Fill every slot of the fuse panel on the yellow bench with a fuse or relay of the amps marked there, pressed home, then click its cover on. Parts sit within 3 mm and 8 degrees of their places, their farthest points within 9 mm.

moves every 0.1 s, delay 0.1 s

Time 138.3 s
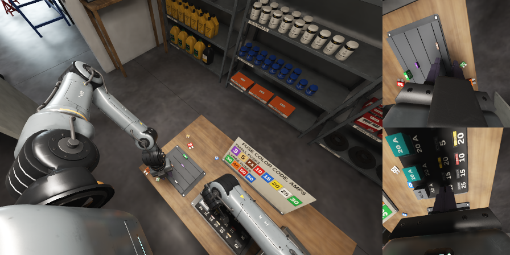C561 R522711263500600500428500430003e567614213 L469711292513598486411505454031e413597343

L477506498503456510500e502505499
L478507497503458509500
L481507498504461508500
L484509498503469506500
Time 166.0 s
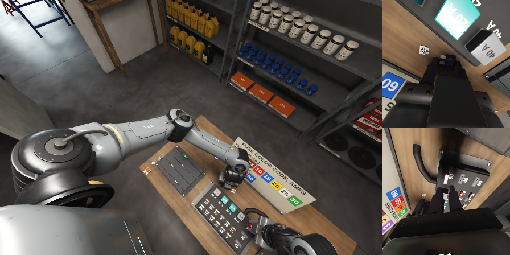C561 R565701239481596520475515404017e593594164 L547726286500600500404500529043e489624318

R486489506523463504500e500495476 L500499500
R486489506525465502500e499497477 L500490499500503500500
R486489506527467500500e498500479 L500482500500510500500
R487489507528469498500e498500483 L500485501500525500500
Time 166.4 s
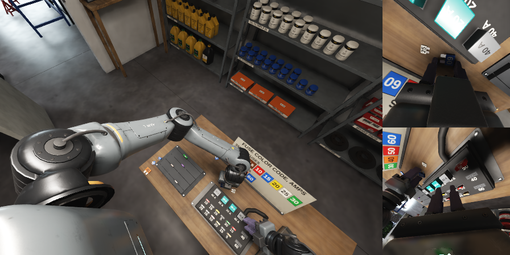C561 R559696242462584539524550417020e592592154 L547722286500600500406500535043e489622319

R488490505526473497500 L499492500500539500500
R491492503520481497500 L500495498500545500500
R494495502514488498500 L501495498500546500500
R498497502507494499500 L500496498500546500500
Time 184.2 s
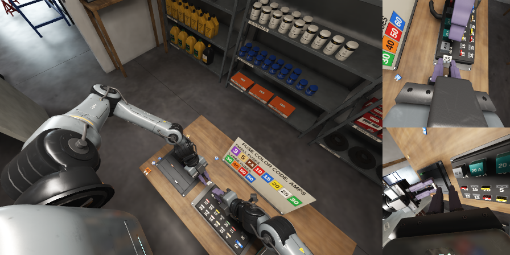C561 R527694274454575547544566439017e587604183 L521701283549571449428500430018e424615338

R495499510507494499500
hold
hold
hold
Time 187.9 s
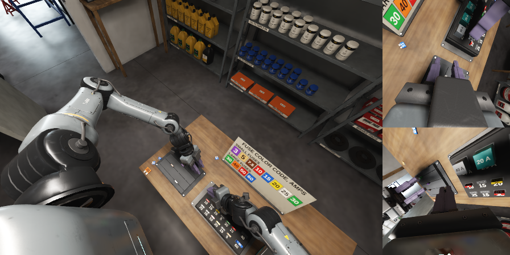C561 R523699271465586537517545412003e583608189 L512702303540583460464474410031e420608341

R490506481474537498500e485509525 L486512550497461527500
R490506481476538496500e481511529 L486512550499460525500
R491507481478539493500e477512532 L487512551501458523500
R491509483481537491500e475511533 L486512550502457521500
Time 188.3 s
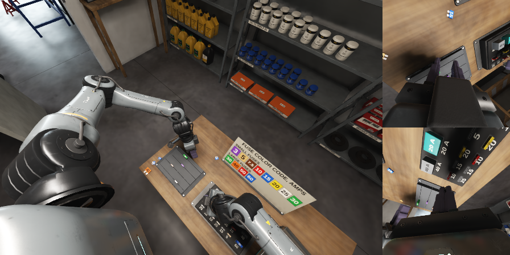C561 R519703263484597517465510407003e576613201 L505708326524594476534469411031e424609342

R492511486485534491500e475501537 L487510551504457519500
R495515490489525493500e481493533 L487511549506458517500
R499518495495512496500e488496519 L488511545508461514500
R500515498e495501506 L490512534507469510500
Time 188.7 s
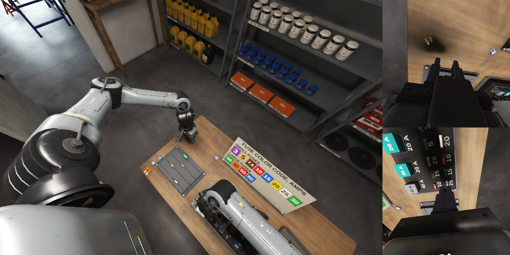C561 R516708258500600500429500430003e568613213 L499713348507600493586491451031e430612342

L495513520505482505500
L498511509502492502500
R500500500 L499506502501497501500
hold
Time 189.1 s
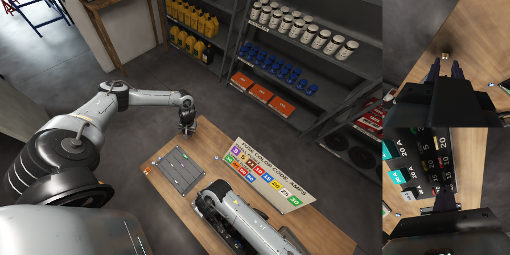C561 R516711257500600500428500430003e567613213 L497717356500600499596500473031e433614341

hold
hold
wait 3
R500502500 L499504498500501500500
R499503500 L498509496
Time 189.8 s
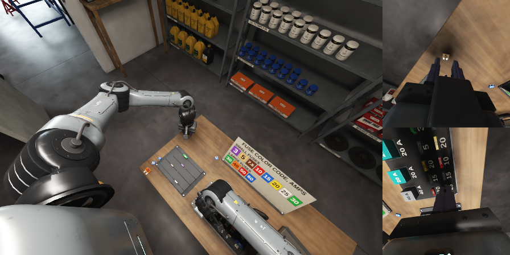C561 R516711257500600500428500430003e567613213 L497718356500600500596500473031e433614341

R499505500 L497513495500501500500e502502499
R500506500 L497514496500501500500
R501506499 L499512498
R502508498 L500509498
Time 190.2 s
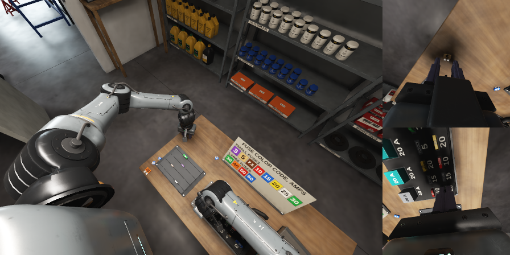C561 R516713257500600500428500430003e567614213 L496723354500600500596500472031e434616340

R502511497 L500506500
R503513497 L500505500
R502513497 L499504499
hold
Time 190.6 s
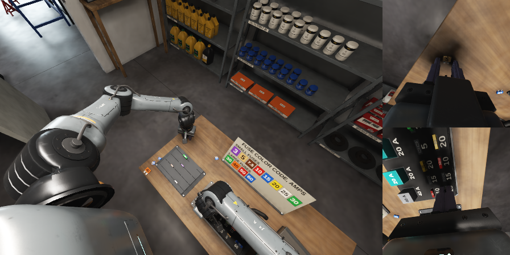C561 R516713257499600501428500430003e567614212 L496727354500600500596500472031e435617339

R501512498
R499512500
hold
R498510501
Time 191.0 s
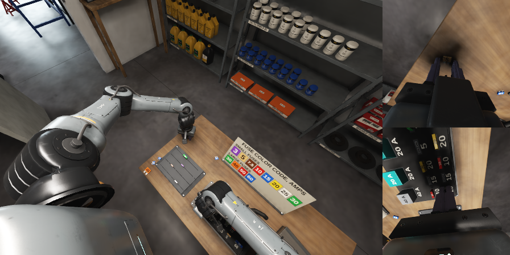C561 R516714257500600500428500430003e566615213 L496727354500600500596500472031e435617339

R499506500
R500501500 L500499501500500500478
hold
R500500500 L500500500
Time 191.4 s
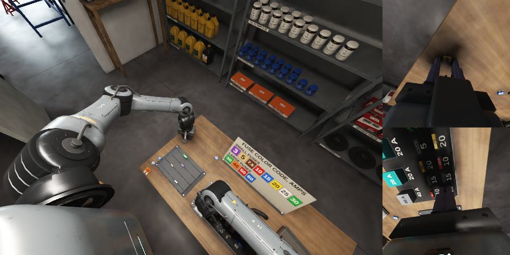C561 R516714257500600500428500430003e566615213 L496726354500600500596500472031e435617339

hold
hold
hold
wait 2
R500500500500500500510 L500486499
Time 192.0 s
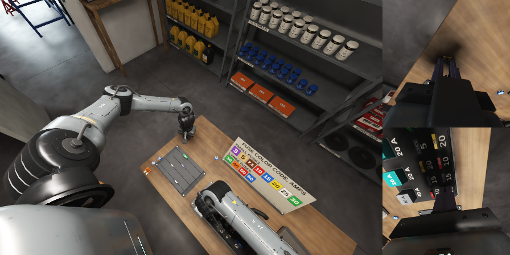C561 R516714257500600500428500430003e566615213 L496726354500600500596500472018e435617339

L501473496499503499500
L506470485496518495500
L511474468492534490500
L514481458492542486500
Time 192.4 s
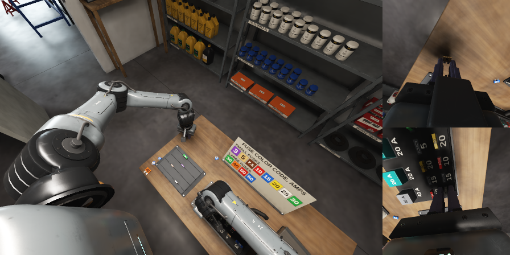C561 R516714257500600500428500430013e566615213 L498716349505600496589493454018e429611342

L515487453493543483500
L515490452495542481500
R500498500 L516490452497542479500
R500488501500499500500 L516490452499541477500
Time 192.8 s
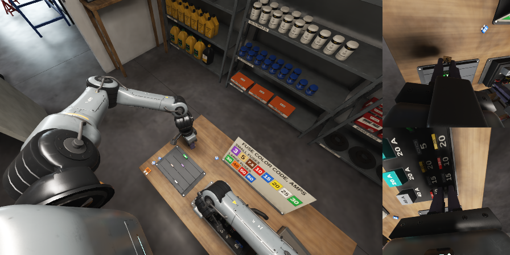C561 R516714257500600500428500430013e566614213 L504710328522595478538470412018e423608342

R501478503502496501500 L515489453501540476500e494496500
R502477510507483505500 L515489454503539474500
R503481516513469509500 L516488454504537472500
R504485521517462509500 L514489455505533472500
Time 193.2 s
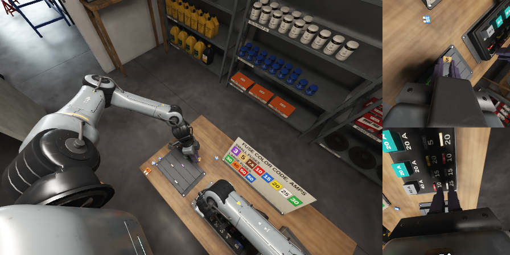C561 R516706260494600507442502418013e574608209 L511705307538584461469472409018e421608341

R504487524520461508503e522482480 L513490460506529473500
R504489526522463506500 L509493471505521479500
R505489526524464504500 L507494480504514486500
R505489525525465502500 L503498491502507493500
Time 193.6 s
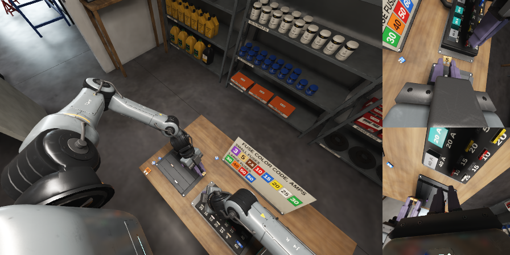C561 R518700271474592528495527404015e582602200 L516701292549572450431497428018e420610340

R506489525527466500500 L500500498
R505490524528469498500
R504490521526474497500e504496494
R504492516520481497500
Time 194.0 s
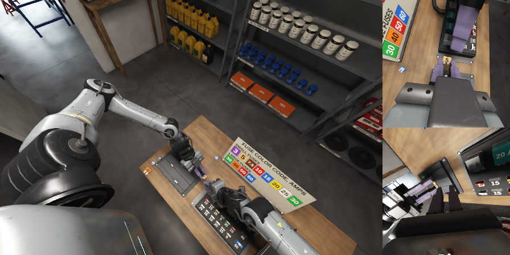C561 R520695281457578545538561431016e584600196 L517700290550570449428500430018e420611340

R503495511514488498500
R501498505507494499500
R500500501502498500500
hold
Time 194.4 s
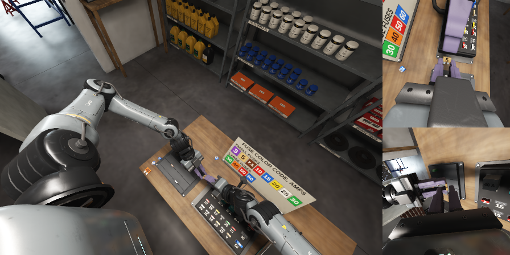C561 R521693285451571550550570449016e585600196 L517701290549571449428500430018e420611340

hold
hold
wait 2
R497504502
R495508504
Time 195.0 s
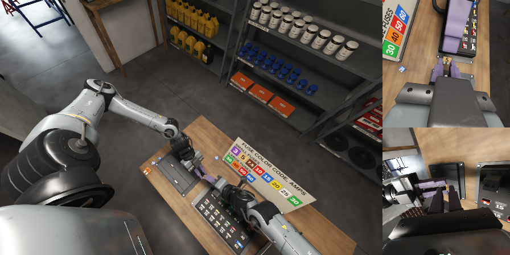C561 R521694285451571551549571449016e584600196 L517700290549571449428500430018e420611340

R494509505
R495508505
R496506504
R498503503
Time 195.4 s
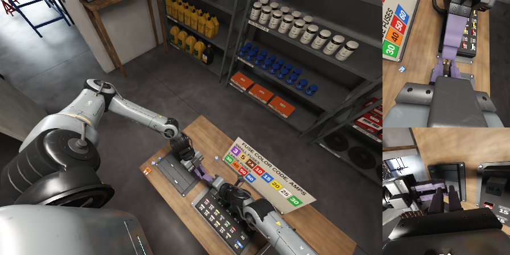C561 R519697288451571551549571449016e582603199 L517700290549571449428500430018e420611340

R500501501
hold
R499500499500500500483
hold
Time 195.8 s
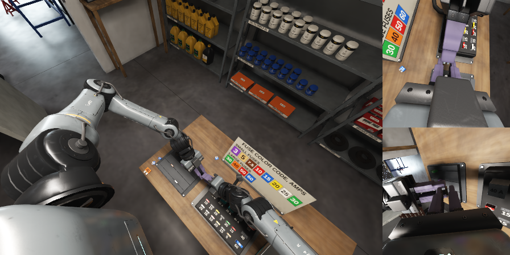C561 R518698288451571551549571449016e582604199 L517700290549571449428500430018e420611340

hold
hold
hold
R500500501
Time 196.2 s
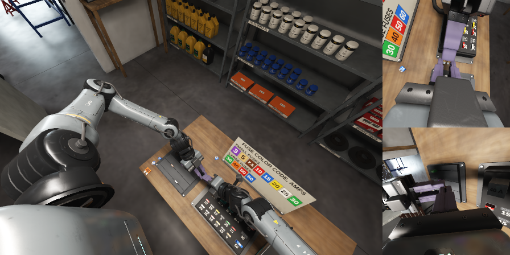C561 R518698288451571551549571449004e582604199 L517700290549571449428500430018e420611340

hold
hold
L500500499500500500513
hold
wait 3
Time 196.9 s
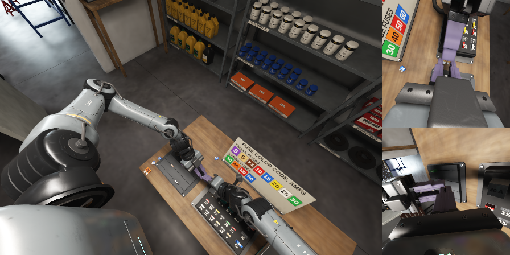C561 R518698288451571551549571449003e582604199 L517700290549571449428500430028e420611340

hold
R501500498499501500500 L498500502
R507501491496504501500 L489498510500498502500
R513502483490509501500 L477498517499495506500
